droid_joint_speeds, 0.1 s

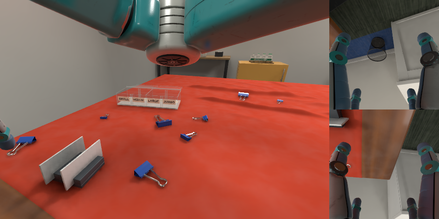R joints 76 19 -56 107 58 -98 13, 424 35 855, 30 20 -93, 16 96 25, 126, tips 0 -73 123, 72 0 123, 0 72 123, -72 0 123. L joints 67 71 -46 121 74 -93 23, 476 289 904, 36 4 -93, -73 63 -26, 126, tips 0 73 123, 73 0 123, 0 -73 123, -73 0 123. Torso joints 325. Base. Head -43 22. Camera 146 -63 952, 68 -63 -37, -68 -73 0

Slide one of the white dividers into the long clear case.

[-0.02, 0.03, 0.01, 0.02, 0.03, 0.04, -0.10, 0.00, 0.000, 0.009, 0.000, -0.009, 0.000, 0.000, 0.000, -0.009, 0.000, 0.010, 0.000, 0.000, 0.00, 0.00, 0.00, 0.00, 0.00, 0.00, 0.00, 0.00, 0.000, 0.000, 0.000, 0.000, 0.000, 0.000, 0.000, 0.000, 0.000, 0.000, 0.000, 0.000, 0.000, 0.000, 0.000, 0.00, 0.00, 0.00]
